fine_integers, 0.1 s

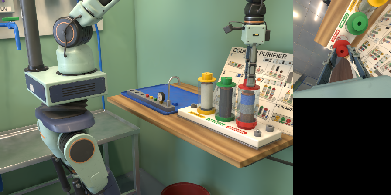R 489 -408 213, -1 1 -100, 67 74 0, 39. Base. Camera -385 -1095 479, 52 80 -29, 83 -56 -3
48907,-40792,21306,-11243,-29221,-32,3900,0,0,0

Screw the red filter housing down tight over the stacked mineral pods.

48909,-40812,21064,-11247,-29220,-27,2960,-1,-3,1
